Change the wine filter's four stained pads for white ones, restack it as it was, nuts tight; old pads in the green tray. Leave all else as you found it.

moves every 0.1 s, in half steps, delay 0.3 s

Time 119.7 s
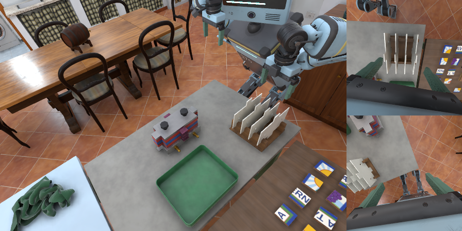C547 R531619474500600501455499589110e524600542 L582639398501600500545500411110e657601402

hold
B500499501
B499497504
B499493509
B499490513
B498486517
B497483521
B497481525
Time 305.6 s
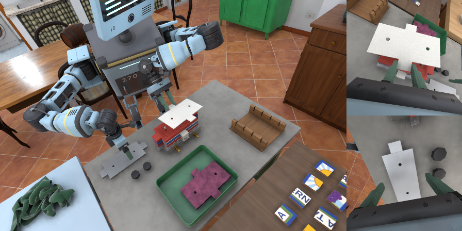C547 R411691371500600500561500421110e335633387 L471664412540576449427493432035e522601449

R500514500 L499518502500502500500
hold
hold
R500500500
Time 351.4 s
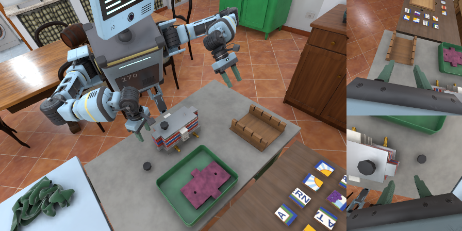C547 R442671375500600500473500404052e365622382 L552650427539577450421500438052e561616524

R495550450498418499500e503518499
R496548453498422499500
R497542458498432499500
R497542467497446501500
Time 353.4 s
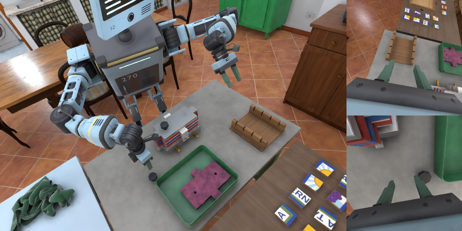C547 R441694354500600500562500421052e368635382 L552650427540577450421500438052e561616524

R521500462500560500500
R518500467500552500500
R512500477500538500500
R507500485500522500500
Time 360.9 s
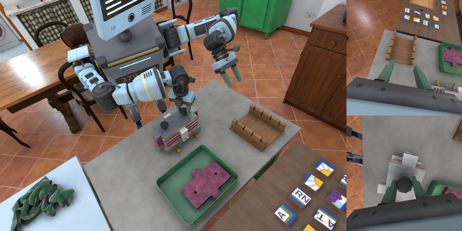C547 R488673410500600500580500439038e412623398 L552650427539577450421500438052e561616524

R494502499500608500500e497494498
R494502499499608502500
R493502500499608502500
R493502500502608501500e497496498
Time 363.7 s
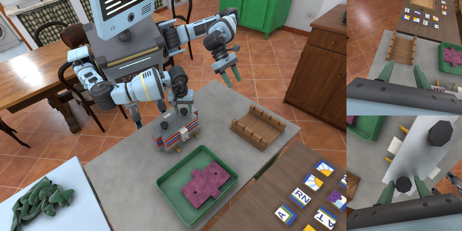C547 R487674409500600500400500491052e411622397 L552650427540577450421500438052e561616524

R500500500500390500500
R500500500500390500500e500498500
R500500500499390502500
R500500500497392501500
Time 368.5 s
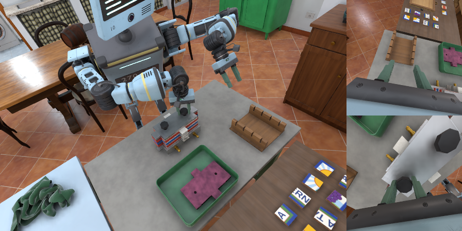C547 R488674409500600499401500517038e411622398 L552650427539577450421500438052e561616524

R499500502501574498500
R499500502501552498500e497494498
R499500502501528498500
hold
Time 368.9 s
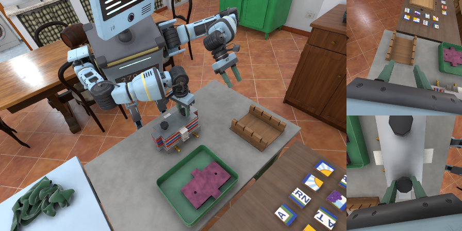C547 R488674409500600500434500575038e411622398 L552650427539577450421500438052e561616524

hold
R499500502500480500514
R499500502498456499500
R499500502498434499500
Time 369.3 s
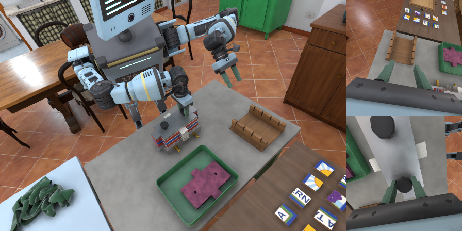C547 R488674409500600500445500583038e411621397 L552650427540577450421500438052e561616524

R500500500500416500500
R500500500500402500500e500498500
R502500501500396500500
R500500500499392502500
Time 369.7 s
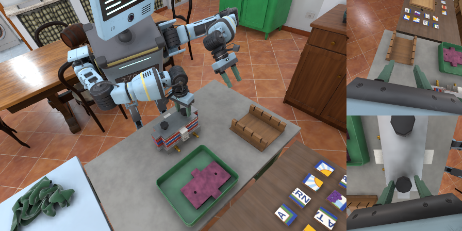C547 R487674409500600500413500549052e411622397 L552650427540577450421500438052e561616524

R500502500499390502500
R501500498500390500500e500500500
R500500500500390500500
R500500500498392499500
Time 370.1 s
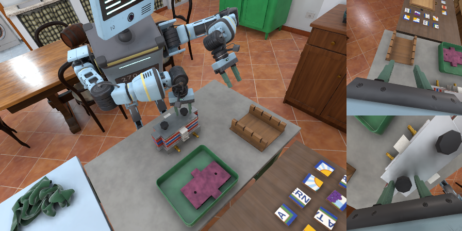C547 R488674409500600500404500471052e411623397 L552650427540577450421500438052e561616524

R500500500498392499500e498498499
R500500500499390502500
R500500500499390502500
R500500500500390500500
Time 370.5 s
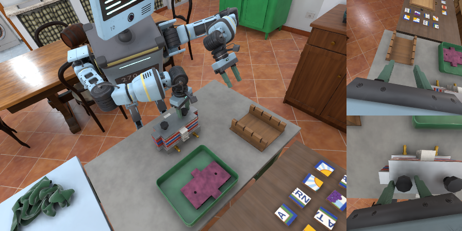C547 R488674409501600500456500410052e411623397 L552650427540577450421500438052e561616524

R500500500500390500500e498500499
R500500500500390500500
R500500500499390502500
R500500500497390501500e502498501
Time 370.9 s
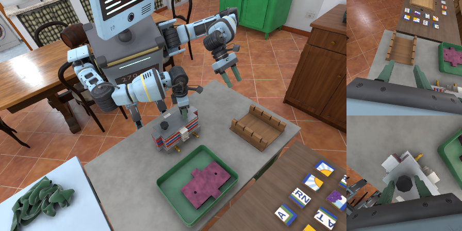C547 R488674409500600500537500407052e411624397 L552650427540577450421500438052e561616524

R500500500498392499500
R500500500500392500500
R500500500500390500500e498502499
R500500500500390500500
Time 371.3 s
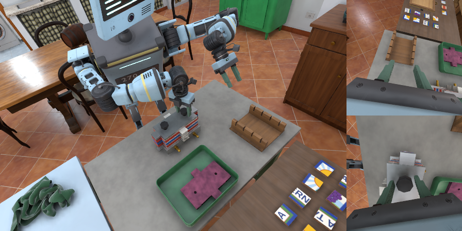C547 R488674409500600499593499464052e411624397 L552650427540577450421500438052e561616524

R500500500499390502500
R500500500500390500500e500498500
R500500500500392500500
R500500500498398499500
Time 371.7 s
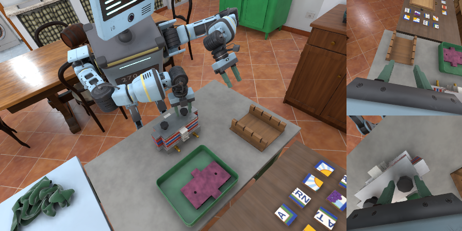C547 R488674409500600500589500545052e411625397 L552650427540577450421500438052e561616524

R502500501500408500476
R500500500500428500500e500496500
R500500500500452500500
R498500499500492500500
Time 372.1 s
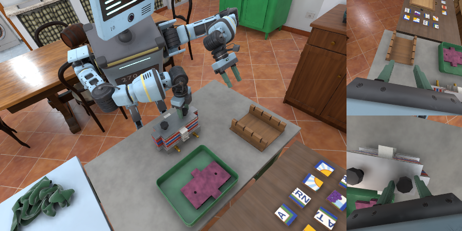C547 R488674409500600500534500594045e411625397 L552650427540577450421500438052e561616524

R498500499500530500500
R500500500500562500500
R498500499500584500500
R498500499500598500500e500496500
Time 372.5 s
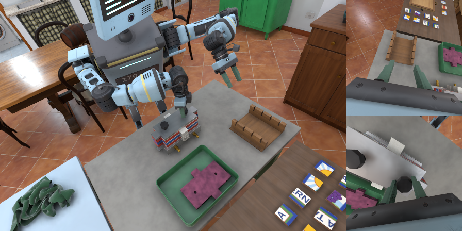C547 R488674409500600500524500597038e411624397 L552650427540577450421500438052e561616524

R498500499500606500500
R498500499500608500500
R498500499500610500500e500496500
R498500499500610500500
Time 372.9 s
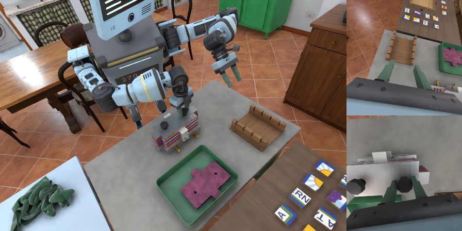C547 R488674410500600500582500558038e411624397 L552650427540577450421500438052e561616524

R498500499501610498500
R497500498501610498500e495496497
R497500498501610498500
R497500498501610498500
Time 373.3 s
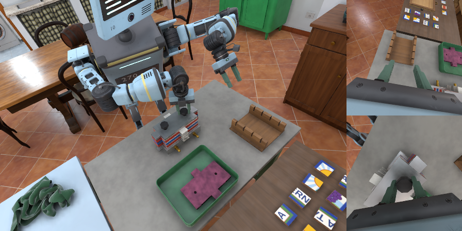C547 R488674410500600500598500479038e412624398 L552650427539577450421500438052e561616524

R497500498500610500500e498500499
R496500500500610500500
R496500500500610500500e498492499
R496500500500610500500
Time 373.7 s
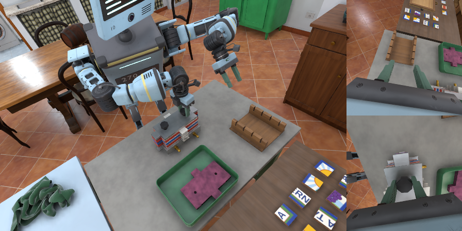C547 R488674409500600500552500414038e411624398 L552650427539577450421500438052e561616524

R496500500500610500500
R496500500502610501500
R494500501502610501500e498496499
R494500501502610501500
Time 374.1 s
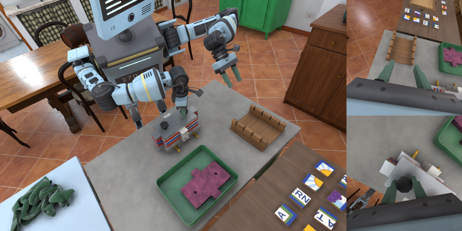C547 R488674409501600499471500404038e411623398 L552650427539577450421500438052e561616524

R496500502503610499500
R496500502503610499500e497498498
R496500502501608498500
R496500502501610498500
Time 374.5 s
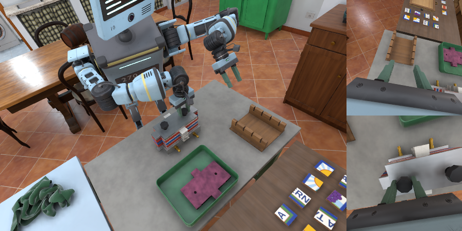C547 R488674409500600499410499457038e411623398 L552650427539577450421500438052e561616524

R496500502501610498500e497496498
R498500503502602497500
R499500502501590498500
R499500502499572497500
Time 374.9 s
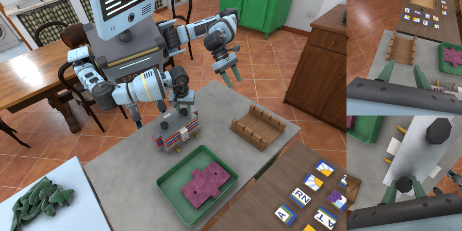C547 R488674409499600499407499537038e412622398 L552650426539577450421500438052e561616524

R499500502499552497500e495494497
R499500502498528499500
R499500502498510499500
hold
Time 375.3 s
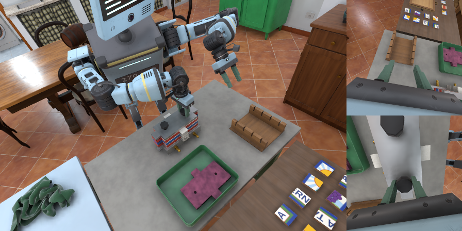C547 R488674409500600500440500580038e411622398 L552650426539577450421500438052e561616524

hold
R499500502498478499514
R499500502498456499500
R499500502498434499500
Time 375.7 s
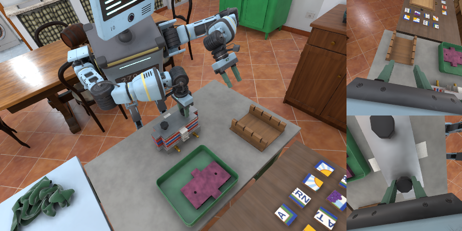C547 R488674409500600500444500583038e411622398 L552650426539577450421500438052e561616524

R500500500500416500500e500500500
R501500498500402500500
R501500498498396499500
R500500500500392500500e500500500
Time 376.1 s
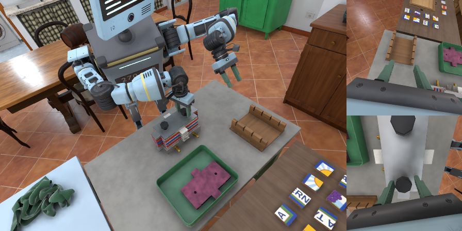C547 R487674409500600500413500549052e411622397 L552650427540577450421500438052e561616524

R500500500500390500500
R500500500500390500500
R500500500499390502500e497502501
R500500500497392501500
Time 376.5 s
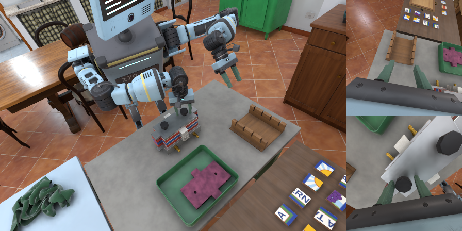C547 R488674409500600500404500471052e411623397 L552650427540577450421500438052e561616524

R500500500498392499500
R500500500500390500500e498498499
R500500500499390502500
R500500500499390502500
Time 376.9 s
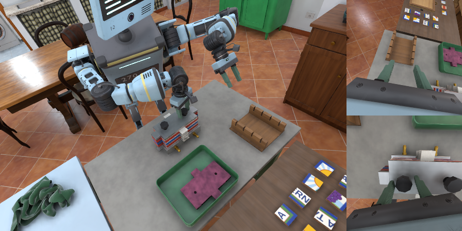C547 R488674409501600500457500410052e411624397 L552650427540577450421500438052e561616524

R500500500500390500500
R500500500500392500500e500500500
R500500500500390500500
R500500500500390500500
